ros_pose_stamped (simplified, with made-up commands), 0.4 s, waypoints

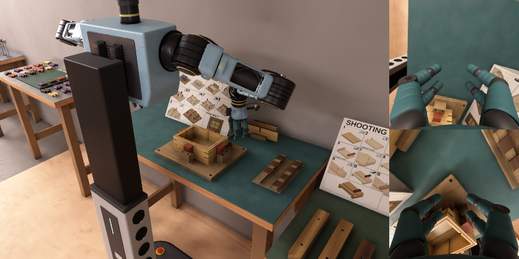R 406 -179 113, 1 0 -100, -62 -78 0, 44, tips 19 -30 131, 19 30 131, -19 32 132, -19 -31 132. L 317 341 151, 0 0 -100, 96 27 0, 44, tips 19 30 131, 19 -30 131, -19 -30 131, -19 30 131. Base. Camera -572 -808 781, 65 58 -49, 65 -76 -4
right_pose: {position: {x: 0.4058, y: -0.1788, z: 0.1129}, orientation: {x: -0.944, y: 0.331, z: -0.003, w: 0.001}}
right_gripper: {position: 0.0443}
right_thumb: {thumb_x: 0.0186, thumb_y: -0.0303, thumb_z: 0.1312}
right_index: {index_x: 0.0186, index_y: 0.0301, index_z: 0.1308}
right_middle: {middle_x: -0.0186, middle_y: 0.0315, middle_z: 0.1317}
right_ring: {ring_x: -0.0186, ring_y: -0.0314, ring_z: 0.1315}
left_pose: {position: {x: 0.3168, y: 0.3406, z: 0.1510}, orientation: {x: -0.603, y: -0.797, z: -0.001, w: 0.001}}
left_gripper: {position: 0.0444}
left_thumb: {thumb_x: 0.0185, thumb_y: 0.0302, thumb_z: 0.1308}
left_index: {index_x: 0.0186, index_y: -0.0305, index_z: 0.1309}
left_middle: {middle_x: -0.0186, middle_y: -0.0302, middle_z: 0.1311}
left_ring: {ring_x: -0.0186, ring_y: 0.0301, ring_z: 0.1310}
base: {forward: 0.0000, left: 0.0000, turn_left: 0.000}

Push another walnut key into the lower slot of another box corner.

right_pose: {position: {x: 0.4251, y: -0.3177, z: 0.0888}, orientation: {x: -0.998, y: 0.063, z: 0.002, w: 0.000}}
right_gripper: {position: 0.0440}
right_thumb: {thumb_x: 0.0186, thumb_y: -0.0301, thumb_z: 0.1312}
right_index: {index_x: 0.0186, index_y: 0.0297, index_z: 0.1307}
right_middle: {middle_x: -0.0186, middle_y: 0.0308, middle_z: 0.1313}
right_ring: {ring_x: -0.0186, ring_y: -0.0310, ring_z: 0.1312}
left_pose: {position: {x: 0.3166, y: 0.3400, z: 0.1514}, orientation: {x: -0.603, y: -0.797, z: -0.001, w: 0.001}}
left_thumb: {thumb_x: 0.0185, thumb_y: 0.0300, thumb_z: 0.1308}
left_index: {index_x: 0.0186, index_y: -0.0307, index_z: 0.1308}
left_middle: {middle_x: -0.0186, middle_y: -0.0297, middle_z: 0.1313}
left_ring: {ring_x: -0.0186, ring_y: 0.0302, ring_z: 0.1310}
base: {forward: -0.0001, left: 0.0000, turn_left: 0.000}
